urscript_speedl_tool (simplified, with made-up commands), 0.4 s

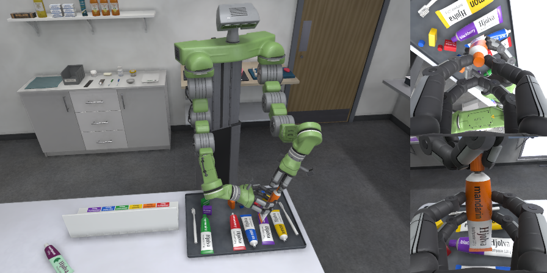R 254 853 827, 93 35 10, 9 2 -100, 31, tips 18 -23 146, 18 24 146, -18 27 146, -18 -25 146. L 267 784 836, -36 93 -4, -36 -18 -92, 12, tips 19 13 146, 18 -14 146, -18 -6 142, -18 5 142. Base. Camera 1005, -1 55 84, 100 1 0

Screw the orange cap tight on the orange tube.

right: speedl(in_tool([0.001, 0.000, 0.001, 0.11, -0.01, -0.01]), a=5)
right: rq_move(223)
right: set_thumb([0.000, 0.000, 0.000])
right: set_index([0.000, 0.000, 0.000])
right: set_middle([0.000, 0.000, 0.000])
right: set_ring([0.000, 0.000, 0.000])
left: speedl(in_tool([0.006, -0.030, -0.001, 0.01, -0.01, 1.59]), a=5)
left: rq_move(255)
left: set_thumb([0.000, 0.000, 0.000])
left: set_index([0.000, 0.000, 0.000])
left: set_middle([0.000, 0.000, 0.000])
left: set_ring([0.000, 0.000, 0.000])
set_base([0.000, 0.000, 0.000])
